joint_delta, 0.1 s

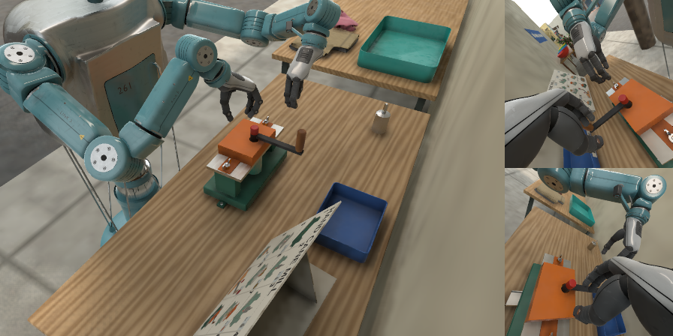R joints 72 12 -48 105 58 -94 16, 466 24 268, 0 0 -100, 56 83 0, 37, tips 15 21 124, 24 73 126, 6 73 125. L joints 81 25 -42 68 89 -97 -48, 564 149 277, -1 0 -100, -6 100 0, 30, tips 15 -25 124, 21 -69 126, 4 -70 125. Torso joints 308. Base. Camera 852 -625 797, -34 64 -69, 88 48 1

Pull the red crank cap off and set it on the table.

R530469440433504562491500t500500500i500500499m500499500 L497443477452484525477501t500500500i500500500m500500500 B500500500
